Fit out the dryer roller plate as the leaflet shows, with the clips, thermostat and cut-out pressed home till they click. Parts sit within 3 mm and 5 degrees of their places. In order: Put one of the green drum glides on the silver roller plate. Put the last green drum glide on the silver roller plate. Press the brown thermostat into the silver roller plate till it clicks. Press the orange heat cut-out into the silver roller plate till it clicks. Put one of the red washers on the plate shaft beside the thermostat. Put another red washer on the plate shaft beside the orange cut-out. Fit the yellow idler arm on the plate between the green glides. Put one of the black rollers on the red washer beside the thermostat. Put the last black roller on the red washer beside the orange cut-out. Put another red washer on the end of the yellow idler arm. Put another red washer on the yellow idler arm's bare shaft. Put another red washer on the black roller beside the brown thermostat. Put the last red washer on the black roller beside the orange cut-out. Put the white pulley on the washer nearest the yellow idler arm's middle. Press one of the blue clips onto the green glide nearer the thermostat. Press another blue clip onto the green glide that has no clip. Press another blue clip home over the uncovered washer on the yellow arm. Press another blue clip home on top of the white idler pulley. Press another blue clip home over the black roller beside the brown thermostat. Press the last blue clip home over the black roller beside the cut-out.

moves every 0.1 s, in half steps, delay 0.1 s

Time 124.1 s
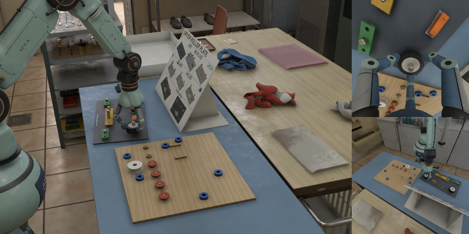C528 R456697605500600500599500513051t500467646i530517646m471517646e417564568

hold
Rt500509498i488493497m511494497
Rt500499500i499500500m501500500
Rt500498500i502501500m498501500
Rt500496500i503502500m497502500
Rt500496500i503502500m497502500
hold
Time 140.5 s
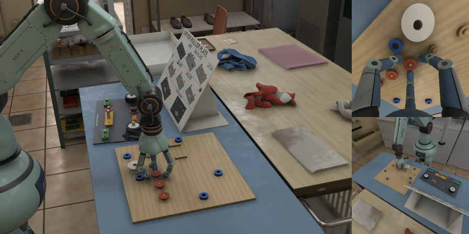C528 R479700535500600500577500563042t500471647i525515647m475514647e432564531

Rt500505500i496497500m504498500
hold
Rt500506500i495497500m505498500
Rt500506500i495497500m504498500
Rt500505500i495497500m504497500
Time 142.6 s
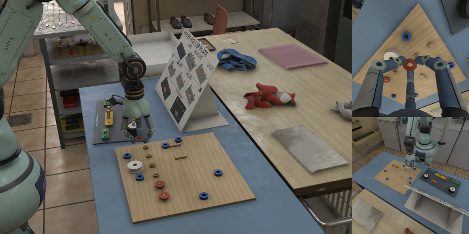C528 R464683563501600500585500552026t500480646i517510646m481511646e415551542

R449498593502518501500
R449500593502518501500
R451500594501520503500
R451500594501520503500
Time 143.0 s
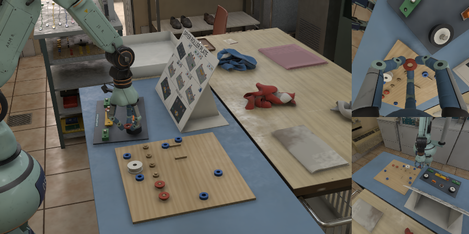C528 R452683587500600499593500538026t500480646i518510646m481511646e408551554

R448502595502518501500
R449502593502518501500
R449504593502518501500
R451504594502516501500
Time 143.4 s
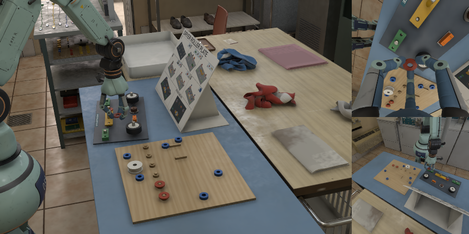C528 R442683605500600499597500526026t500480646i518510646m481511646e405552562

R450508591502514501500
R453510586502512501500
R462514571502508501500
R473516551502504501500
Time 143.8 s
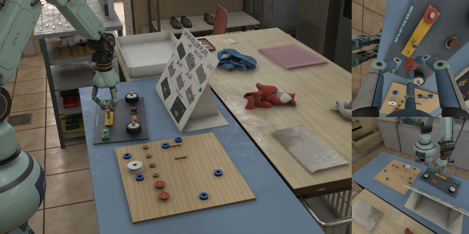C528 R430685626500600499599500515026t500480646i518510646m481511646e400558575

R486518529502502501500
R494516510
R498512503
R500508500
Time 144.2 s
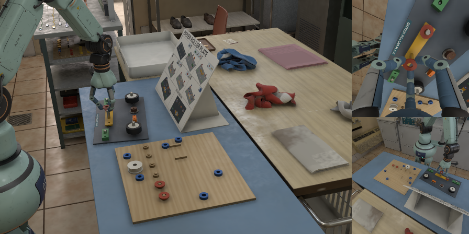C528 R428688630500600500599500514026t500480646i518510646m481511646e400560578

hold
hold
R500500500
Ri491493496m510492495
hold
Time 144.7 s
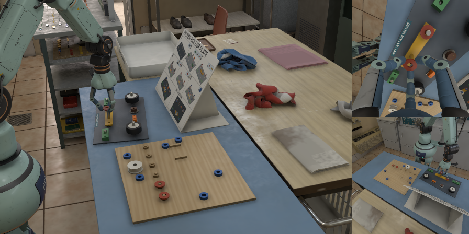C528 R428689630500600500599500514026t500480646i518510646m481511646e401561579

hold
R502500501
R504502505
R504504505
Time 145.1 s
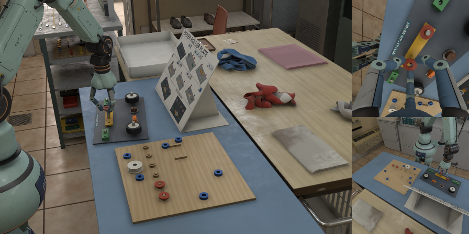C528 R429689631500600500599500514026t500480646i518510646m481511646e401561579

R501508503
R500510500
R500510500
R500510500
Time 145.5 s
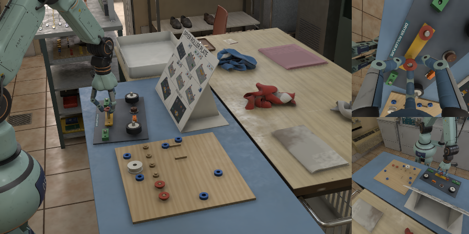C528 R429691631500600500599500514026t500480646i518510646m481511646e401562580

R500510500
R500510500
R500510500
R500510500
